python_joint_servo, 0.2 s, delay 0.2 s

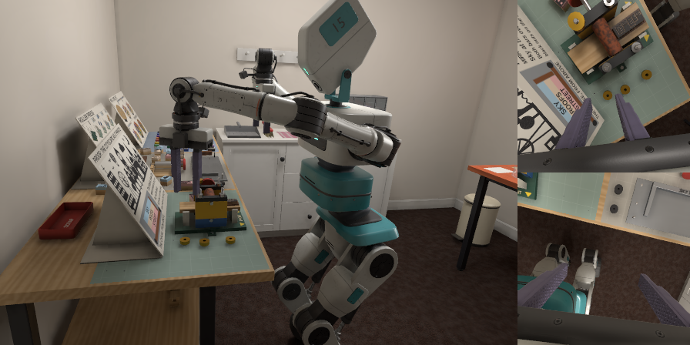R joints 138 57 -90 125 -44 106 -105, 261 -217 1082, 0 0 -100, 0 -100 0, 128. L joints 111 19 -103 54 109 -97 -86, 589 174 991, 0 0 -100, -86 50 0, 42. Torso joints 282. Base. Camera 676 1054 1327, -30 -90 -31, -95 29 5
right.servo_j([2.405, 0.988, -1.570, 2.187, -0.771, 1.843, -1.825])
right.gripper.move(0.128)
left.servo_j([1.929, 0.338, -1.792, 0.948, 1.904, -1.685, -1.505])
left.gripper.move(0.042)
torso.move(0.282)
base.move(0.000, 0.000, 0.000)

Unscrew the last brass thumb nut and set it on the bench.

right.servo_j([2.405, 0.990, -1.570, 2.189, -0.772, 1.842, -1.825])
left.servo_j([1.921, 0.238, -1.701, 1.020, 1.883, -1.715, -2.248])
torso.move(0.283)
